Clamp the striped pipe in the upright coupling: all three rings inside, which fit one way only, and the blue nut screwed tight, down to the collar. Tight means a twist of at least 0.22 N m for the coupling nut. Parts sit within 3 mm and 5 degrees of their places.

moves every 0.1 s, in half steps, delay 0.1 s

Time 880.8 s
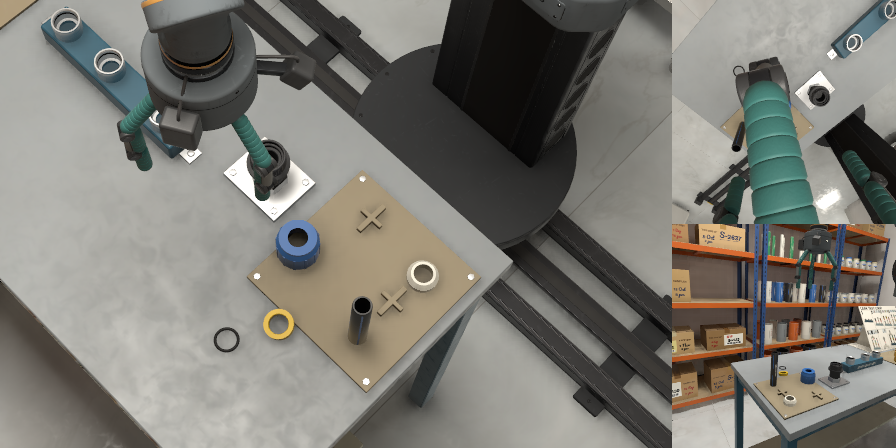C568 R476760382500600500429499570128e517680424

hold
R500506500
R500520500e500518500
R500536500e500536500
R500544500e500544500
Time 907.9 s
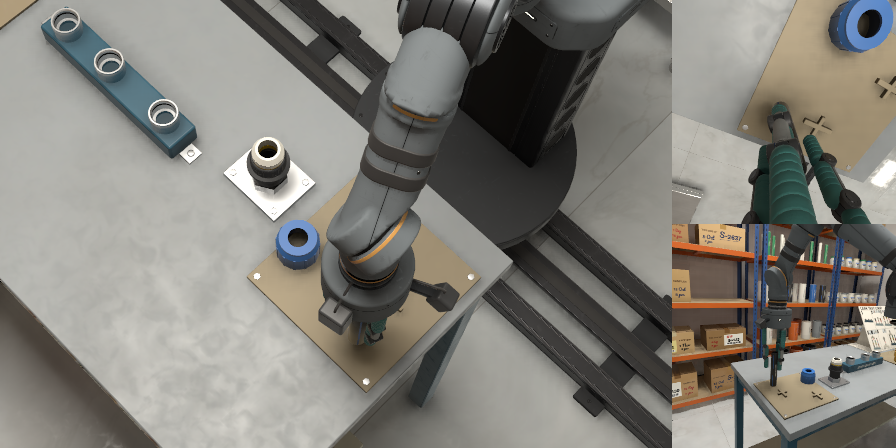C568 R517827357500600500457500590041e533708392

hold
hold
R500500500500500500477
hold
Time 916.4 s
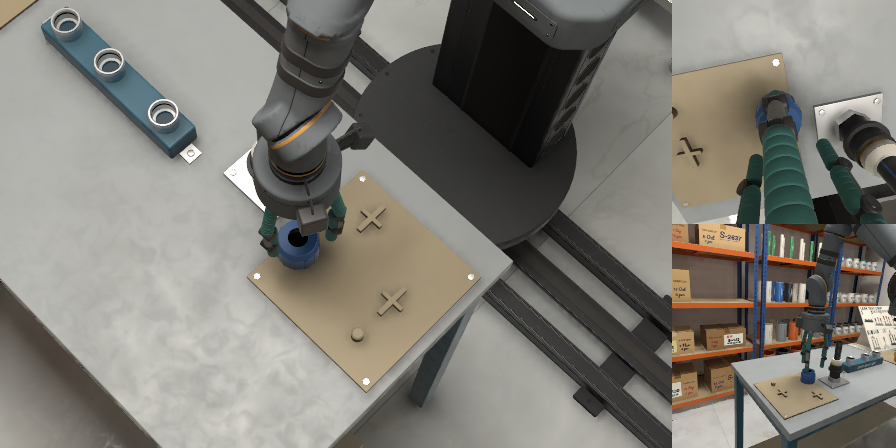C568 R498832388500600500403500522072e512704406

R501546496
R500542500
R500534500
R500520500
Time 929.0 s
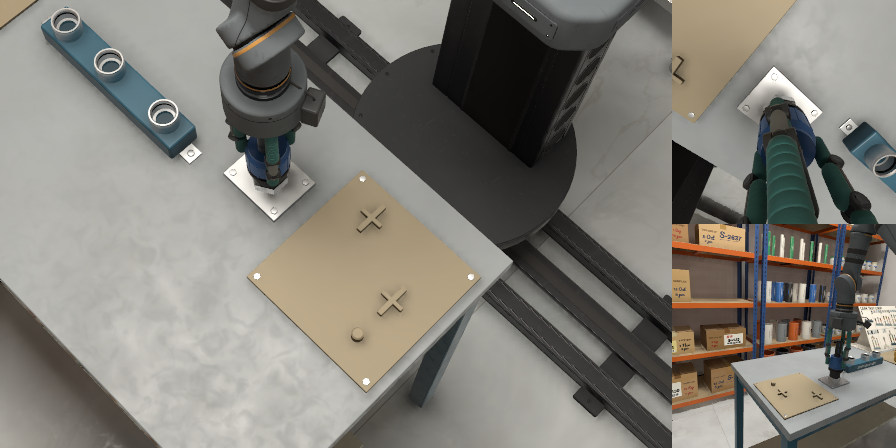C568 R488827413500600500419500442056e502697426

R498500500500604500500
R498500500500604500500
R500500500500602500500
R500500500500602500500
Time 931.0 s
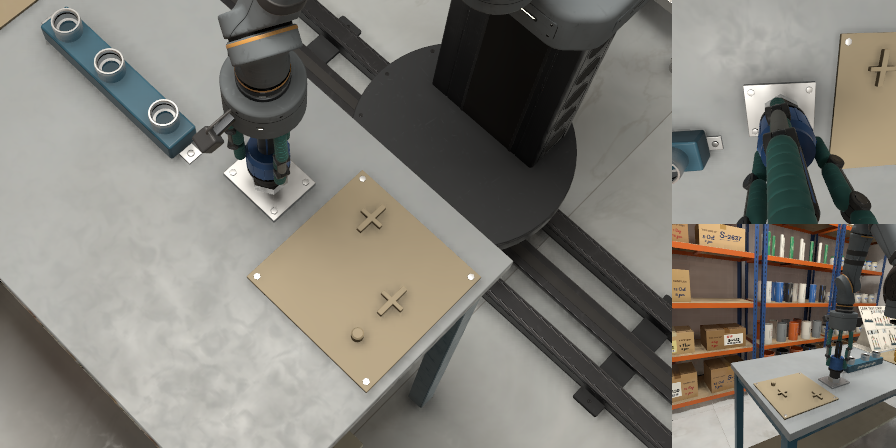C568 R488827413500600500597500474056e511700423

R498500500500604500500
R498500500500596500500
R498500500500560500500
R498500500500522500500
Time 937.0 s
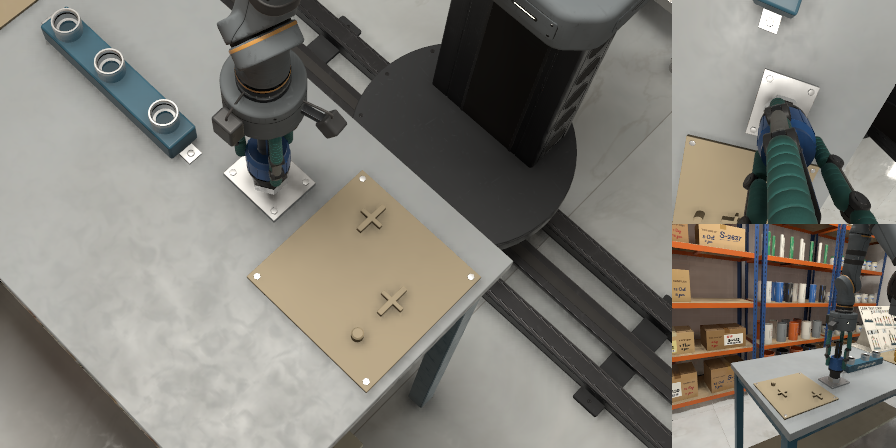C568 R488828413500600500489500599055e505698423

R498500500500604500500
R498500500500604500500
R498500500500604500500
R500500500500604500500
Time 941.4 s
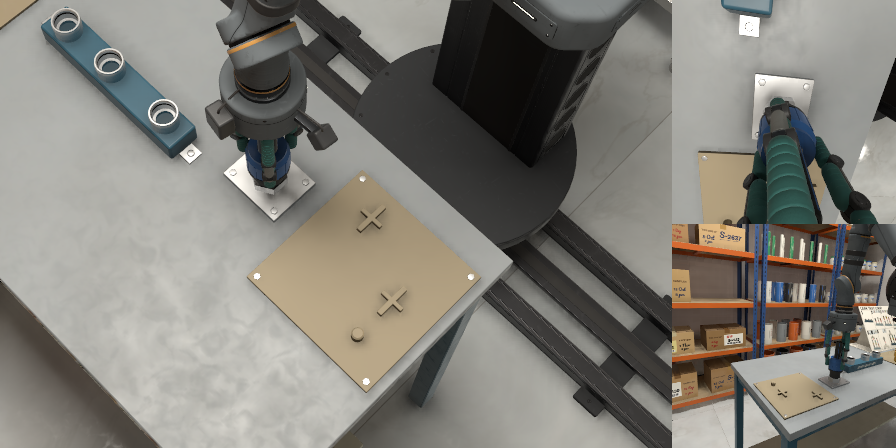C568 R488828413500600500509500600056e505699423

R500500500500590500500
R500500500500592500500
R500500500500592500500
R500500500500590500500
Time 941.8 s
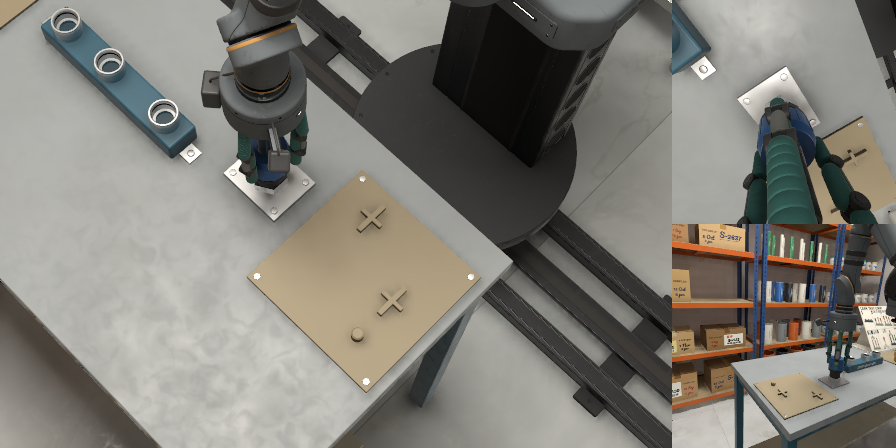C568 R488828413500600500570500571056e507699423

R500500500500590500500
R500500500500588500500
R500500500500576500500
R498500500500562500500
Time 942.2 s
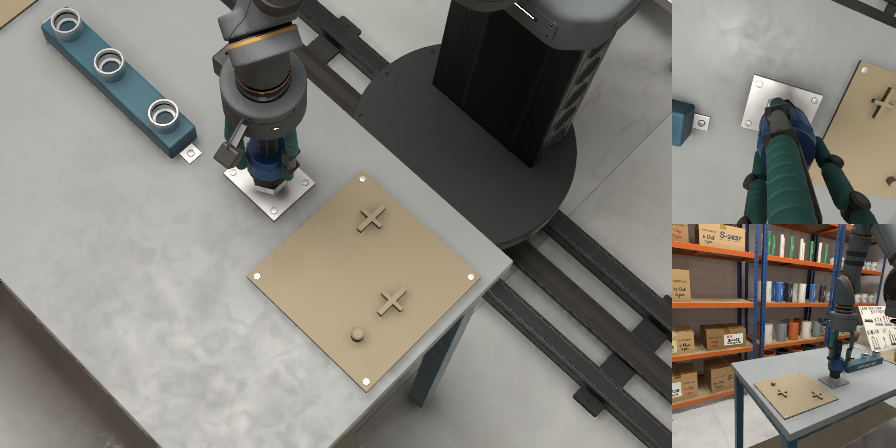C568 R488828413500600500599500514056e509700423

R498500500500546500500
R498500500500530500500
R500500500500516500500
hold
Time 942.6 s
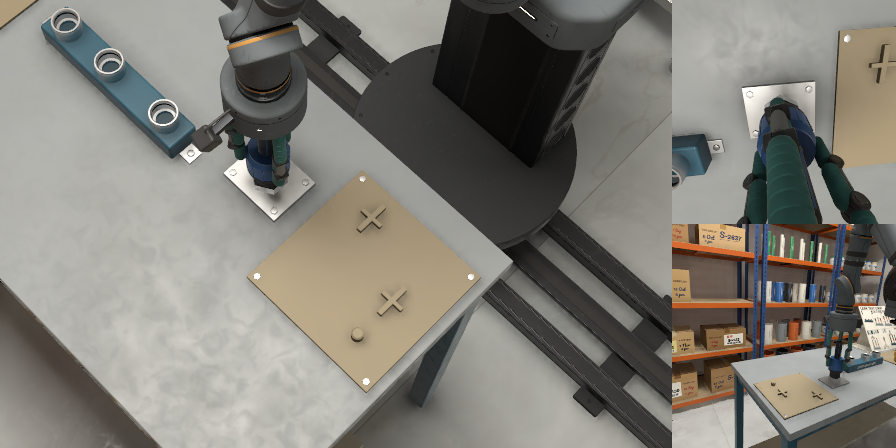C568 R488828413500600500599500489056e509700423

hold
R498500500500510500514
hold
hold
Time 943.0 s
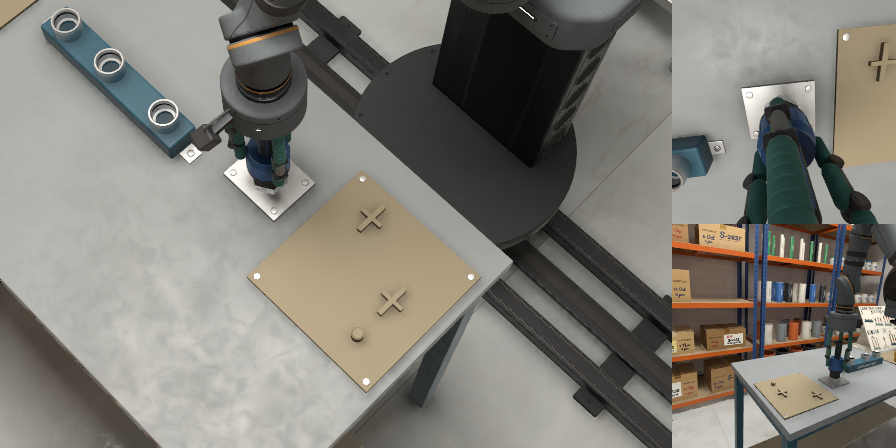C568 R488828413500600500599500487058e509700423

hold
hold
hold
R502498500
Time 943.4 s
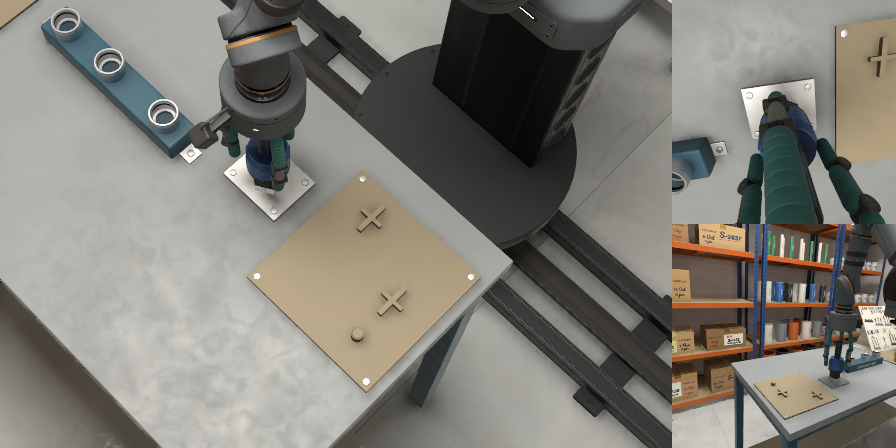C568 R487828413500600500599500484070e509700423

R502480500
R500458500
R500434500
R500418500
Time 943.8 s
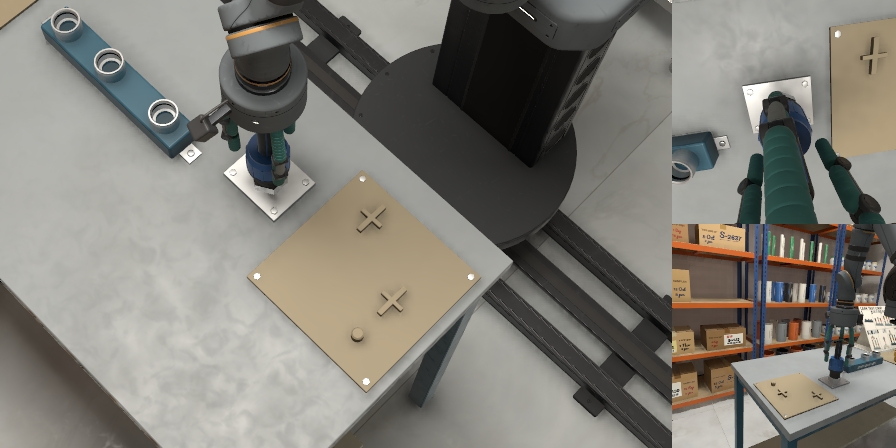C568 R488820413499600500599500484070e515695426

R500410498
R500408498500500498500
R500410500
R500420500
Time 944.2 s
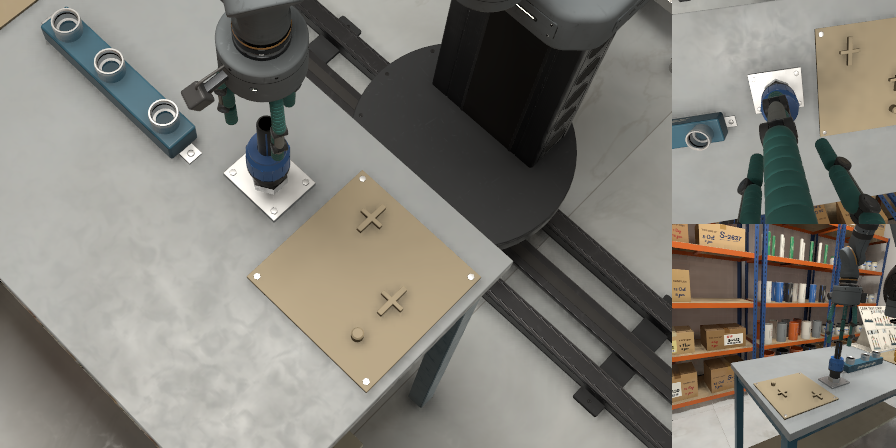C568 R488800413499600500599501483070e528687432

R500438500
R500458498
R498480500
R500494500
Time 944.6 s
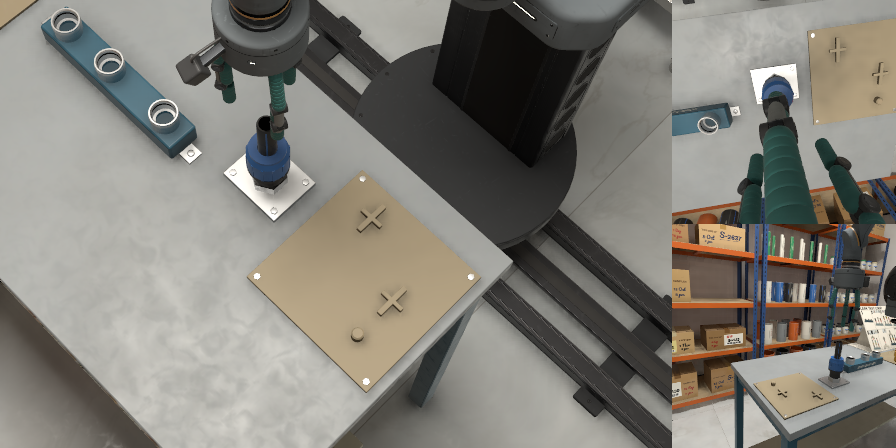C568 R488790413500600500599500483070e533685435

hold
hold
hold
hold
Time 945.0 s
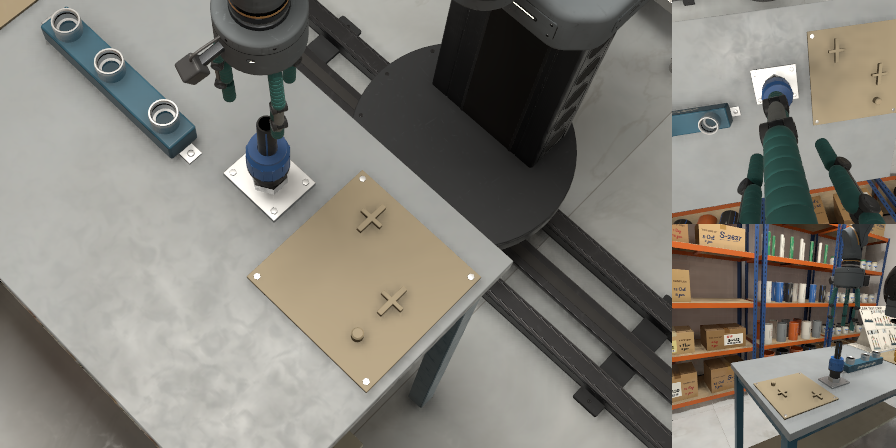C568 R488790413500600500599500483070e533685435

hold
hold
hold
hold
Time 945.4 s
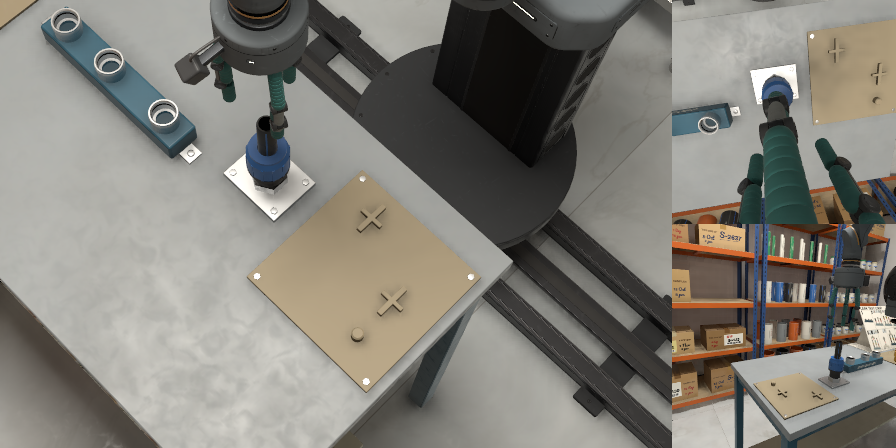C568 R488790413500600500599500483070e532685435

done
